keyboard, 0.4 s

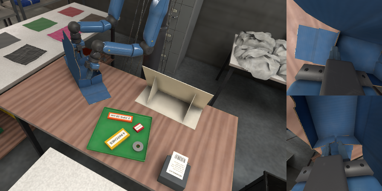R -379 781 1126, 1 100 0, -81 1 -59, 27. L -265 783 908, -29 93 -21, -59 0 81, 0. Base. Camera 863, 9 70 70, 99 -12 0

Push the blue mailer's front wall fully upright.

R> x1 L> d1 r10 w4 i2 e1 l3 z32
